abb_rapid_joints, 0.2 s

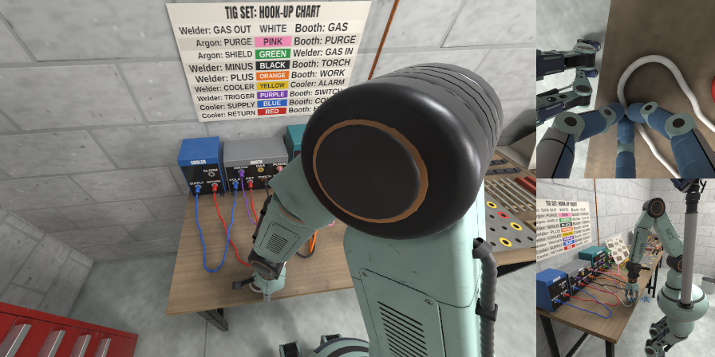R joints -34 20 142 -24 13 75, 232 169 16, 1 -1 -100, 95 -30 1, 5, tips 0 -10 147, 8 6 147, -9 6 148. Torso joints 283. Base. Head -8 46. Camera 52 198 685, 69 -9 -72, -14 -99 0
MoveAbsJ [-34.4,20.1,142.2,-23.9,12.5,75.1], vmax, fine, tool0;
g_MoveTo 4.8;
Set_thumb [0.0,-10.1,147.2];
Set_index [8.2,6.0,147.4];
Set_middle [-9.4,5.7,147.8];
Set_torso [282.9];
Set_base [0.0,0.0,0.0];
Set_head [-7.9,46.0];

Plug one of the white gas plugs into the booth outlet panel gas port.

MoveAbsJ [-41.3,21.8,139.7,-24.1,14.2,81.9], vmax, fine, tool0;
g_MoveTo 0.0;
Set_thumb [0.0,-3.9,146.6];
Set_index [2.9,1.4,146.4];
Set_middle [-2.8,1.5,146.7];
Set_base [-0.1,0.0,0.0];
